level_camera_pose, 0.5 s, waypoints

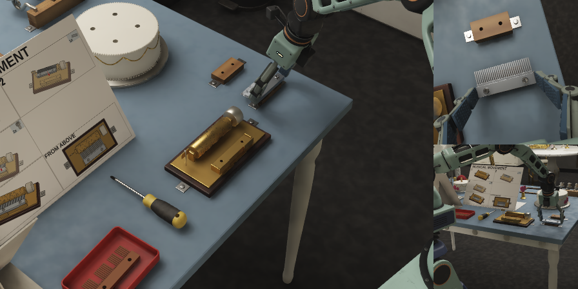R 135 1044 1177, -24 95 20, 62 -1 78, 109. Base. Camera 1859, 1 73 68, 100 -1 0
R534761544476595520562499578109 B500500500

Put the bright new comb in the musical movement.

R532742539475595521562499578100
